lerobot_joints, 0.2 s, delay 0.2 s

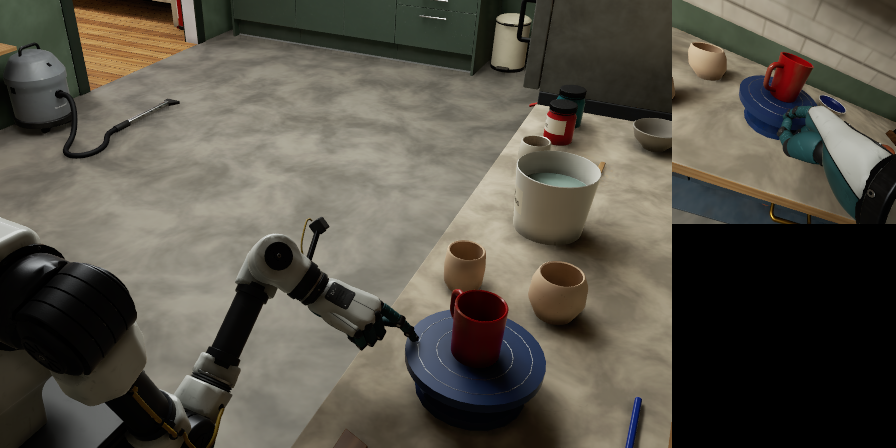R joints 17 -1 112 -54 -101 75, 432 -370 68, 29 -27 -92, -8 -96 26, 0, tips 33 78 95, 28 110 122, 5 41 64, -10 38 59, -22 37 55. Torso joints 308. Camera -346 -700 818, 75 39 -53, 46 -89 0
{"j1.pos": 17.3, "j2.pos": -0.6, "j3.pos": 112.3, "j4.pos": -54.5, "j5.pos": -100.6, "j6.pos": 75.0, "grip.pos": 0, "thumb_x.pos": 33.2, "thumb_y.pos": 78.2, "thumb_z.pos": 94.7, "index_x.pos": 28.2, "index_y.pos": 109.7, "index_z.pos": 121.6, "middle_x.pos": 5.4, "middle_y.pos": 40.6, "middle_z.pos": 63.7, "ring_x.pos": -10.2, "ring_y.pos": 37.7, "ring_z.pos": 59.0, "little_x.pos": -22.1, "little_y.pos": 37.3, "little_z.pos": 54.6, "t1.pos": 308.1}

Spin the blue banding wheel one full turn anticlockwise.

{"j1.pos": 16.0, "j2.pos": -0.2, "j3.pos": 115.7, "j4.pos": -54.5, "j5.pos": -102.4, "j6.pos": 73.3, "grip.pos": 0, "thumb_x.pos": 33.2, "thumb_y.pos": 78.1, "thumb_z.pos": 94.7, "index_x.pos": 28.4, "index_y.pos": 108.9, "index_z.pos": 121.4, "middle_x.pos": 5.4, "middle_y.pos": 40.6, "middle_z.pos": 63.6, "ring_x.pos": -10.2, "ring_y.pos": 38.0, "ring_z.pos": 58.6, "little_x.pos": -21.7, "little_y.pos": 37.4, "little_z.pos": 54.6, "t1.pos": 308.1}
